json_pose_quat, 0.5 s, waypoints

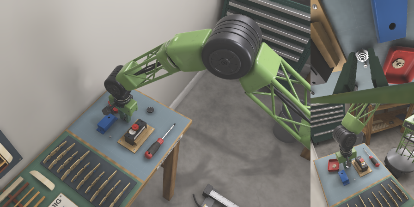R 989 -64 873, 0 0 -100, 97 -23 0, 24. Base. Camera 599 541 1886, 24 -57 -79, -93 -37 -1
{"arm": {"position": [0.989, -0.064, 0.873], "rotation": [0.001, 0.783, 0.621, 0.001], "gripper": 0.024}, "base": [0.000, 0.000, 0.000]}

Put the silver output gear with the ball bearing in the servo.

{"arm": {"position": [0.953, -0.047, 0.951], "rotation": [-0.001, 0.783, 0.622, 0.001], "gripper": 0.000}, "base": [0.000, 0.000, 0.001]}
